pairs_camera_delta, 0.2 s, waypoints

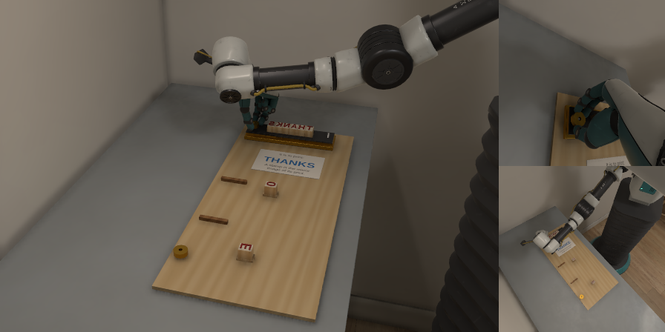R 10 -105 1317, -1 85 53, 61 -41 68, 18, tips 10 31 124, 23 63 125, 6 64 124, -10 43 56, -22 42 51. Base. Camera 654, 1 -85 -53

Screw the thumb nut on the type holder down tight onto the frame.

position x=+0 y=-1 z=+0 rotation rx=+0.0 ry=-0.3 rz=-0.3 grip=-15 thumb thumb_x=+8 thumb_y=+8 thumb_z=-2 index index_x=+0 index_y=-2 index_z=+0 middle middle_x=+0 middle_y=-3 middle_z=-1 ring ring_x=+0 ring_y=-1 ring_z=+0 little little_x=+1 little_y=+0 little_z=+0 | base forward=+0 left=+0 turn_left=+0.0
